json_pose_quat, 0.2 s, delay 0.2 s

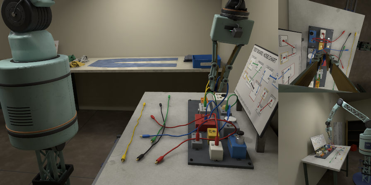R 3 -735 240, 8 17 -98, 3 99 17, 12. Base. Camera -886 -612 501, 93 18 -31, 17 -98 -5
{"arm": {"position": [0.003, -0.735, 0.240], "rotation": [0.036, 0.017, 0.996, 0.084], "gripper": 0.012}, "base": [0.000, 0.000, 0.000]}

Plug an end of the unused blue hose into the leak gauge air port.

{"arm": {"position": [0.019, -0.802, 0.181], "rotation": [0.185, 0.011, 0.983, 0.013], "gripper": 0.000}}
